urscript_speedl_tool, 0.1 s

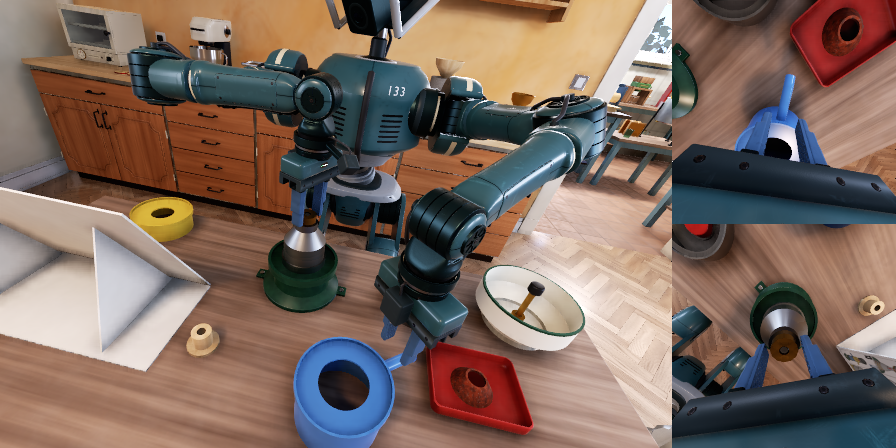R -16 298 483, -1 100 1, -59 0 -81, 46. L 137 366 267, -1 100 0, 50 0 -87, 34. Base. Camera 481, 7 54 84, 99 -13 0

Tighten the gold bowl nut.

speedl(in_tool([0.000, 0.000, 0.000, 0.00, 0.00, -0.03]), a=5) # right
rq_move(148) # right
speedl(in_tool([0.000, 0.000, 0.000, 0.00, 0.00, 0.00]), a=5) # left
rq_move(176) # left
set_base([0.000, 0.000, 0.00])
